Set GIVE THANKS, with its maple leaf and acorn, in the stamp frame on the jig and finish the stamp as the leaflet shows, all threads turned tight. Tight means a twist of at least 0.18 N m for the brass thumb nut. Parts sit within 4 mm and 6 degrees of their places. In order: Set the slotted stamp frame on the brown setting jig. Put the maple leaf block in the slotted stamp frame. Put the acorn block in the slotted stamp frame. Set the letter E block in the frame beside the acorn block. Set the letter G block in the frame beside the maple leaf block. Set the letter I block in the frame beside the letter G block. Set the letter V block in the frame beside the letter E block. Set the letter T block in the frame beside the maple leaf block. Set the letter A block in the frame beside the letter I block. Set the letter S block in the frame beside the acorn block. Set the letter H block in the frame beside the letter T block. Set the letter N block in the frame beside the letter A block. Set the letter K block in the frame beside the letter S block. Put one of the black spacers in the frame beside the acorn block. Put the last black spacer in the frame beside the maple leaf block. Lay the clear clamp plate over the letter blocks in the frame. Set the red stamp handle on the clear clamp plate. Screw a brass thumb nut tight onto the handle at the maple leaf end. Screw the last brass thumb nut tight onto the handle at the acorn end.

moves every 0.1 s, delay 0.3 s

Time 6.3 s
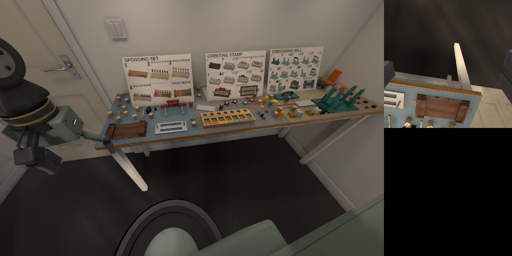C547 R431578293500600500406500466120e420546208 E480547

hold
B503502499
B512505495
B523510490
B535516486
B545521482
B552523479
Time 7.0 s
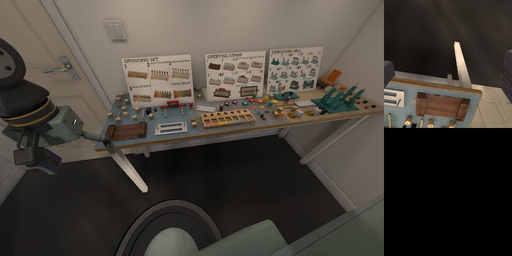C547 R430578293500600500406500466120e420546209 E480547

B556525477
B560526475
B560526475
B557525476
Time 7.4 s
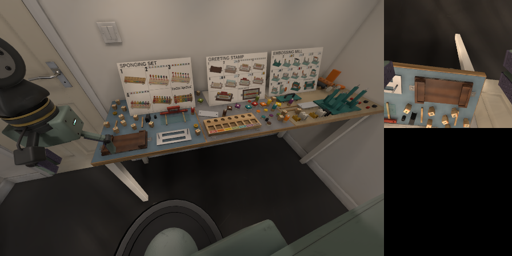C547 R431578293500600500406500466120e422546205 E480547

B550522479
B541518483
B532515487
B522510491
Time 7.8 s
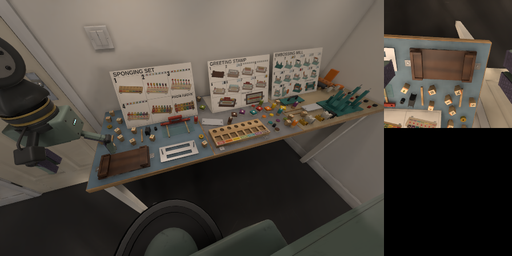C547 R431578293500600500406500466120e420546208 E480547

B511505495
hold
hold
hold
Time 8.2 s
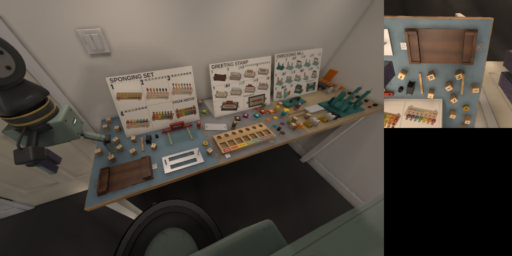C547 R431578293500600500406500466120e421546207 E480547

hold
hold
hold
E505500
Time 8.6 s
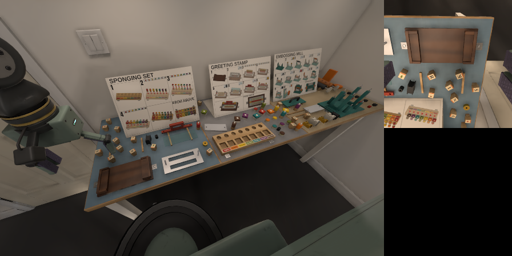C547 R431578293500600500406500466120e420546208 E480547

E525499
E553497
E573496
E573496
E550497
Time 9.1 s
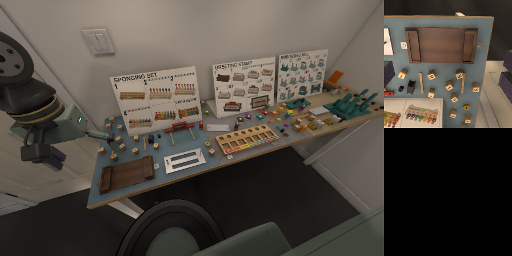C547 R434578296500600500404500470120e419546212 E483547

hold
hold
hold
hold
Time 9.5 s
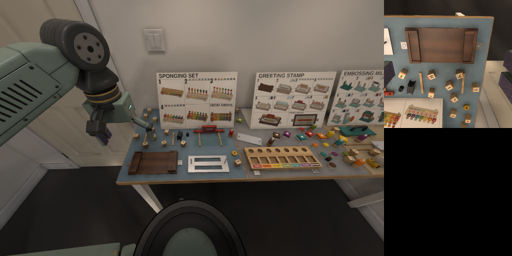C546 R454578312500600500400500497120e417547235 E499546

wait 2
R511504502500494500475
R524509503500487500500
R538514506500480500500e502491519
R547517507500475500500e499497532
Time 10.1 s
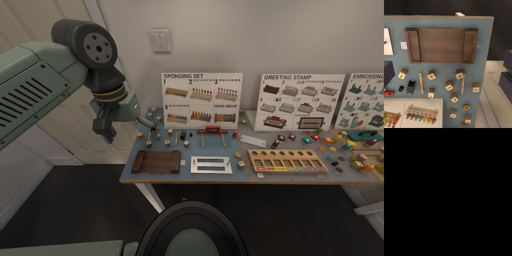C546 R456578312500600500400500499120e417547236 E500546

R553520508500471500500e498503545
R556521509500469499500e501502551
R559521509501468499500e507499556
R559521509501468499500e511502562
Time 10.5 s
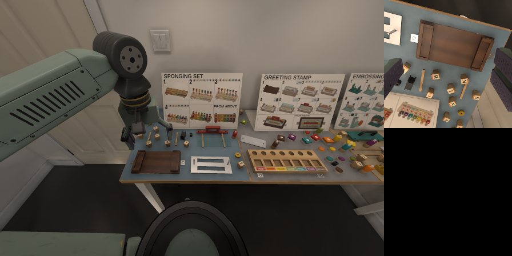C546 R470584315499600500404499472100e418543244 E500546

R558521509500468499500e515510568
R559522509500468499500e521510569
R559522509501468499500e529513569
R559521509501468499500e534514566
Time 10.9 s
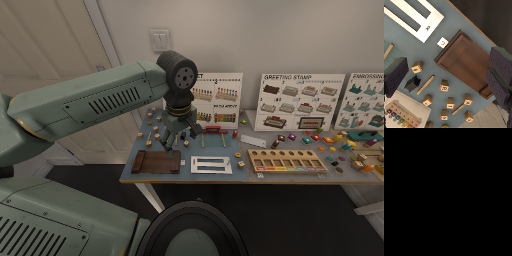C546 R494593318499600500426499432095e421543268 E500546

R555519508500471499500e537508556
R549517507500474499500e537505545
R539514506501479499500e531508535
R527510504501485499500e521507522
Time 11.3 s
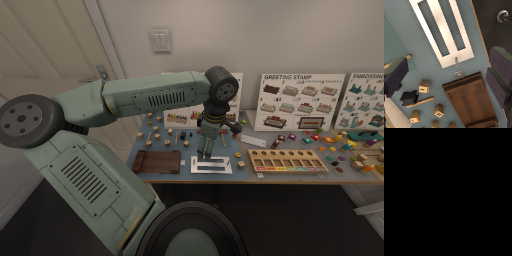C546 R519602322499600500465500406095e433547297 E500546

R514505503
hold
hold
hold
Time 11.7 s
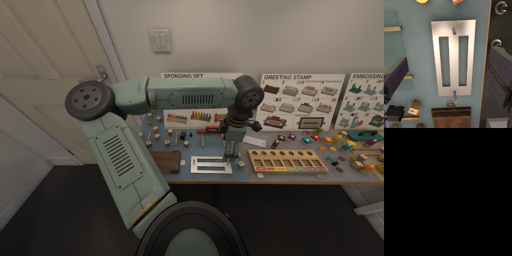C546 R535608325499600500496500400095e446549313 E500546

R492510498
R484520497
R476529496
R472534494
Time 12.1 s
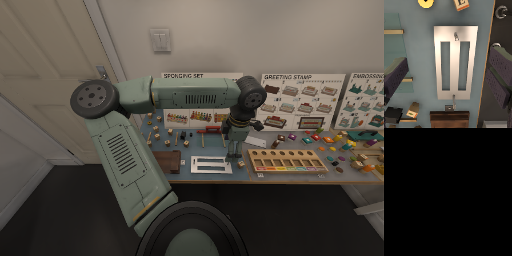C546 R537608325500600500498500400095e447549313 E500546

R474532494
R479528496
R487522497
R493518498
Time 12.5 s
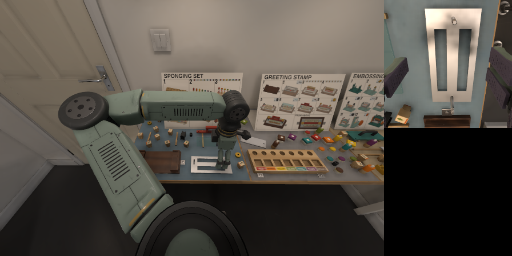C546 R527620323500600500498500400095e438555308 E500546

R497516499
R499514501
R500509500
hold
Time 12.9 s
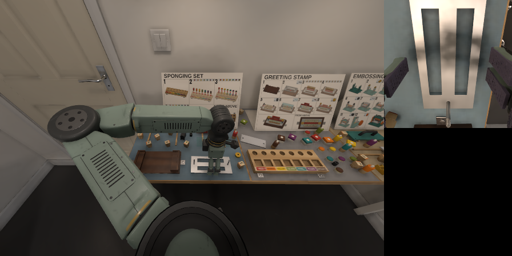C546 R521630322500600500497500400095e433561304 E500546

R500500500
hold
R500500500500500500475
hold
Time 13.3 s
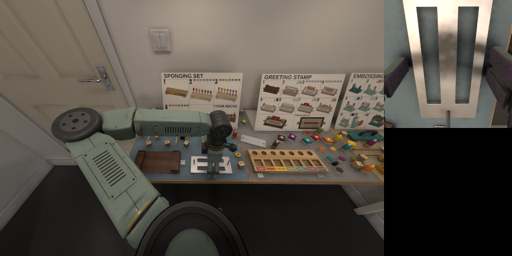C546 R521634322500600500498500400095e433562305 E500546

hold
hold
hold
hold
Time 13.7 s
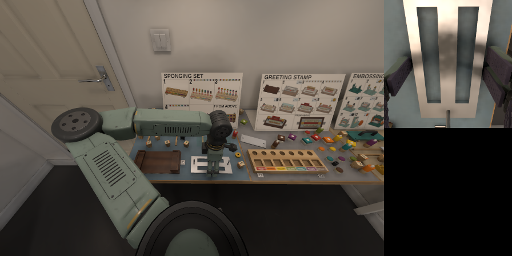C546 R521634322500600500498500400085e433562305 E500546

hold
hold
R500498500
R500486500
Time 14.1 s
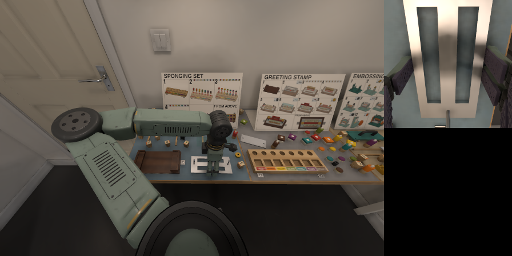C546 R521634322500600500498500400081e433562305 E500546

R500472501
R497456501
R492448501
R475452501500499500500
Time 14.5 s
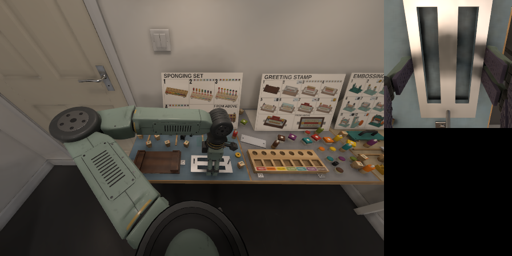C546 R521630322500600500497500400081e433561304 E500546

R458463502
R445476504
R441485504
R441490504500499501500
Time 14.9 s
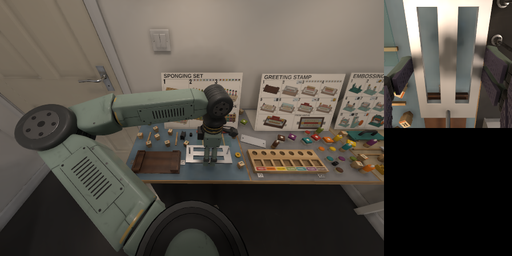C546 R513610322500600500498500400081e429554297 E500546

R443490504500498501500e483500449
R455492503e490492458
R468494502
R483497501
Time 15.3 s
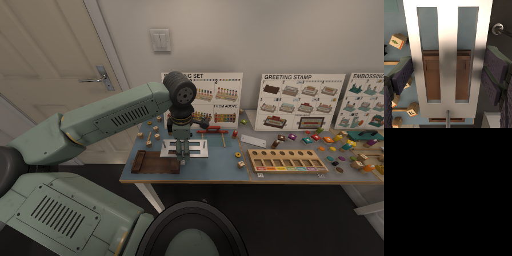C546 R490604324501600500499500400081e417559275 E500546

hold
R499499500
hold
R499500500
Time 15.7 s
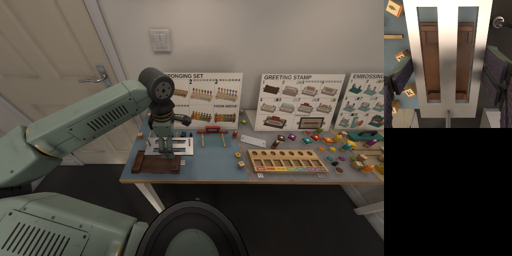C546 R478602324500600500500500400081e414559263 E500546

R493507500
R485515501
R476524501
R469530501
R469533501
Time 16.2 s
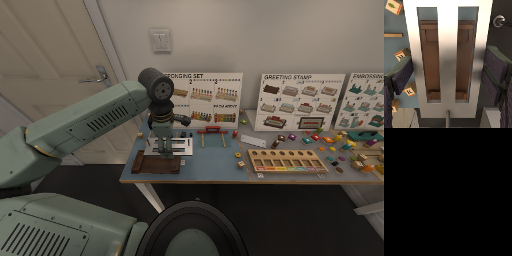C546 R477603324500600500500500400081e414559262 E500546

R472533501500501500500
R481530501
R491523500
R498513500
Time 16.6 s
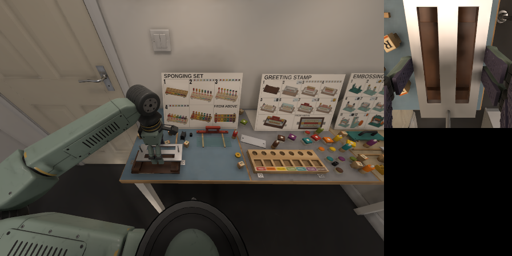C546 R465615325500600500500500400081e411569254 E500546

hold
hold
hold
hold
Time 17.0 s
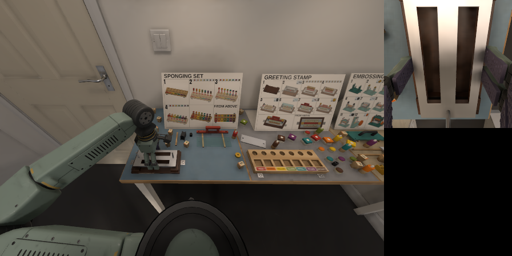C546 R460626325500600500499500400081e410575250 E500546

hold
R501499499497500502500
R501499499494499503500
R501499500495500502500
hold
R500501500500500500500
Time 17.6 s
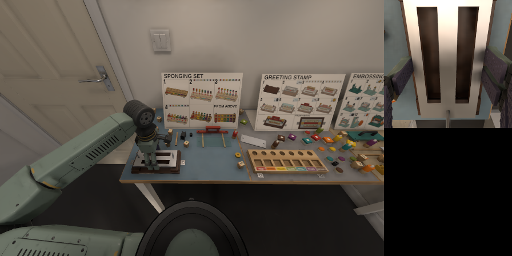C546 R460626325499600499499499400081e410575252 E500546

R500502500
R501501500
R502500500
R502501500500500498500
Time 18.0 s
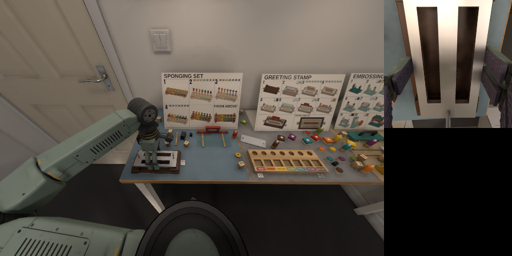C546 R460626325498600494499494400081e411573255 E500546

R502502500500500497500
R501501501
R501500502501500499500
R501501501503500499500
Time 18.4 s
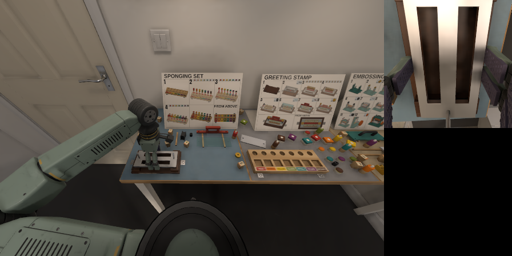C546 R461627325498600494499494400081e411573254 E500546

R501502499505500500500
R501503499505500500500
R501503499
hold
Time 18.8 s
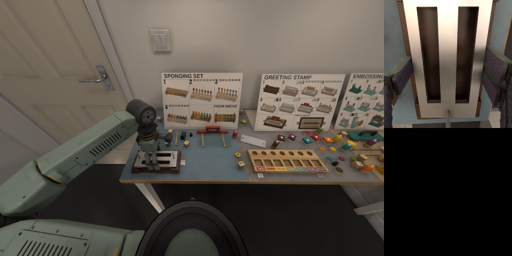C546 R460627325500600496499496400081e410575253 E500546

hold
R500499500500500500500
hold
hold
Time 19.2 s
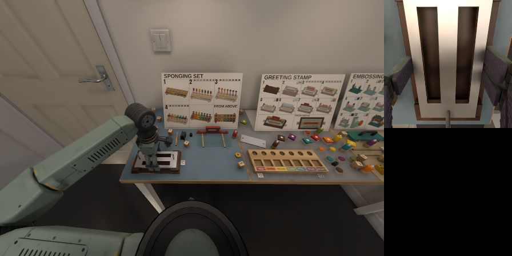C546 R460628325500600500499500400081e410576250 E500546

hold
R500500500500500500510
R500500500500500500509
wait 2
R500499500
R501490499
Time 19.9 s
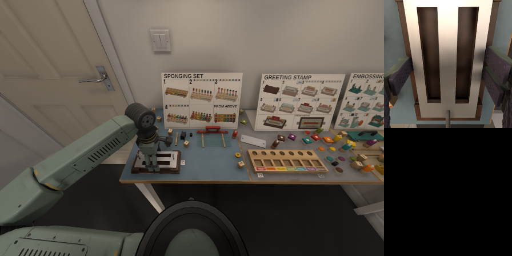C546 R460628325500600500499500400089e410576250 E500546

R501477500
R499466504
R497462509500499499460e504473507
R495470516499493499460e504473510
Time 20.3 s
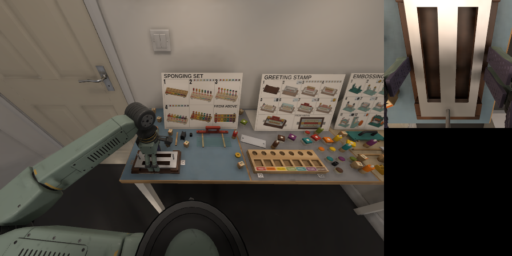C546 R461627325500600500499500400090e410575250 E500546

R492480525500484500460
R487491537500475500460
R483497548500470500460
R481499555500468500466
